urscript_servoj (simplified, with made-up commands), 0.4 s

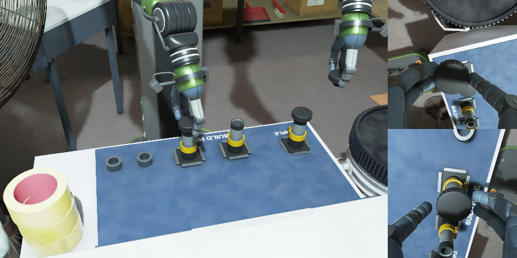R joints -21 6 80 -7 -46 -168, 538 -57 120, 0 0 -100, -98 -21 0, 55, tips 0 -37 145, 12 36 146, -12 36 146. L joints 17 3 96 24 -66 141, 533 313 197, 0 0 -100, 95 -32 0, 40, tips 0 29 145, 12 -28 147, -12 -28 146. Torso joints 821. Base. Camera 1228 -201 663, -76 17 -63, 22 98 0
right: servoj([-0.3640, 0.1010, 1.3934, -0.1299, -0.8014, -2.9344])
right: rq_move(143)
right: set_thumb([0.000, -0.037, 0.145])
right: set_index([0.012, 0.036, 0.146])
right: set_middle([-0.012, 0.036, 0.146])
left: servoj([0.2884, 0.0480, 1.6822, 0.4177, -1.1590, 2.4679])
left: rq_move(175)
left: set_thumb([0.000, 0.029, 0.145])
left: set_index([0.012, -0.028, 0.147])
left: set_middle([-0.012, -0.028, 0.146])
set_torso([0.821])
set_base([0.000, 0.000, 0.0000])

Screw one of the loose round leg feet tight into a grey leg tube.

right: servoj([-0.3631, 0.1019, 1.3872, -0.1301, -0.7975, -2.9320])
right: rq_move(170)
right: set_thumb([0.000, -0.030, 0.145])
right: set_index([0.012, 0.028, 0.146])
right: set_middle([-0.012, 0.029, 0.146])
left: rq_move(204)
left: set_thumb([0.000, 0.018, 0.142])
left: set_index([0.012, -0.019, 0.145])
left: set_middle([-0.012, -0.019, 0.144])
set_base([0.000, 0.000, 0.0001])
